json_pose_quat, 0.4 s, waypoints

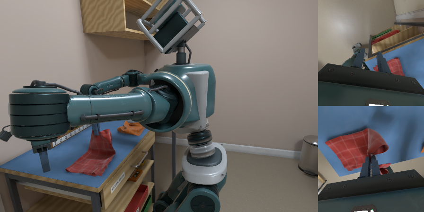R 440 0 929, -1 -9 -100, 0 -100 9, 5. L 411 327 954, 0 -1 -100, 77 -64 0, 34. Base. Camera -110 754 1303, 28 -92 -27, -96 -29 -2
{"right": {"position": [0.440, 0.000, 0.929], "rotation": [0.046, 0.999, -0.002, -0.006], "gripper": 0.005}, "left": {"position": [0.411, 0.327, 0.954], "rotation": [0.003, 0.904, 0.427, -0.001], "gripper": 0.034}, "base": [0.000, 0.000, 0.000]}

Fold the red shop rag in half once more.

{"right": {"position": [0.439, 0.054, 0.914], "rotation": [0.085, 0.996, -0.003, -0.002], "gripper": 0.004}}
